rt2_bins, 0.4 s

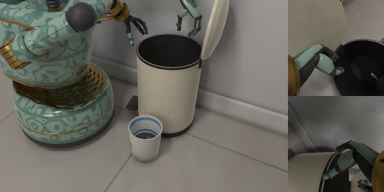R 248 198 363, 41 2 -91, -4 100 0, 81, tips 13 -10 103, 18 89 104, 3 89 105. L 421 224 420, -27 -2 -96, -96 -4 27, 30, tips 13 -18 104, 17 -61 105, 3 -60 105. Camera 710 -597 839, -37 67 -64, 88 48 0

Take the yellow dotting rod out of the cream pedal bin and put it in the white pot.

0 129 128 90 128 128 128 0 128 128 128 128 128 128 128 128 128 128 128 128 128 128 128 161 128 128 128 128 128 128 128 128 128
